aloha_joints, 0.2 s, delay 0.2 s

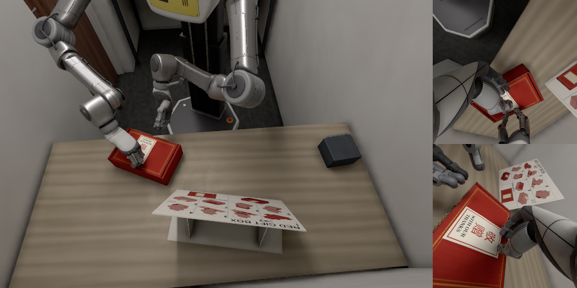R joints 58 29 -77 90 54 -37 -7, 651 47 101, 23 0 -97, 16 99 4, 21, tips 15 32 134, 25 69 135, 6 70 135, -11 70 131. L joints 57 36 -102 129 15 -95 -56, 504 92 151, 94 12 -31, 31 7 95, 22, tips 15 -32 134, 25 -70 136, 7 -70 135, -11 -71 132. Torso joints 833. Base. Camera 870 497 899, -44 -19 -88, -39 92 -1
[1.000, 0.630, -1.781, 2.255, 0.261, -1.662, -0.985, 0.21, 0.015, -0.032, 0.134, 0.025, -0.070, 0.136, 0.007, -0.070, 0.135, -0.011, -0.071, 0.132, 1.004, 0.507, -1.350, 1.565, 0.946, -0.651, -0.123, 0.21, 0.015, 0.032, 0.134, 0.025, 0.069, 0.135, 0.006, 0.070, 0.135, -0.011, 0.070, 0.131, 0.833, 0.000, 0.000, 0.000]

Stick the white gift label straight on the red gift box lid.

[0.994, 0.932, -1.808, 2.411, 0.186, -1.539, -1.041, 0.36, 0.014, -0.023, 0.134, 0.025, -0.078, 0.136, 0.007, -0.078, 0.135, -0.011, -0.079, 0.132, 1.004, 0.502, -1.355, 1.557, 0.947, -0.653, -0.125, 0.24, 0.015, 0.031, 0.134, 0.026, 0.076, 0.136, 0.006, 0.070, 0.136, -0.011, 0.071, 0.131, 0.832, 0.000, 0.000, 0.000]
